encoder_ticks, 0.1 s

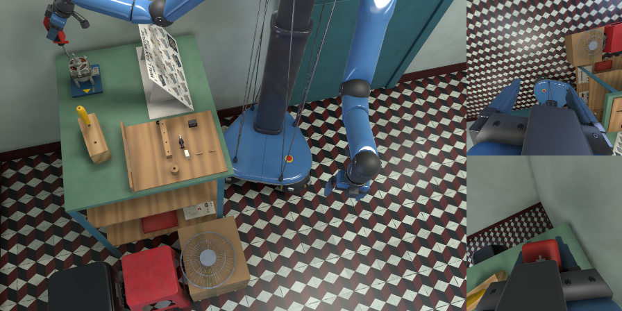R joints 87 39 66 3 -70 -5, 129 -916 277, 8 -57 -82, -99 -13 0, 46. L joints 2 28 82 0 -110 -2, 594 230 219, 0 0 -100, 0 -100 0, 94. Torso joints 830. Base. Camera 1103 -108 1356, -46 -3 -89, -15 99 4
3036,2490,2799,2079,1255,1995,46,2068,2366,2975,2048,802,2028,94,830,0,0,2048

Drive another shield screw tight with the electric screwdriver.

3041,2491,2806,2098,1245,1966,36,2069,2366,2975,2048,803,2027,94,831,0,0,2048
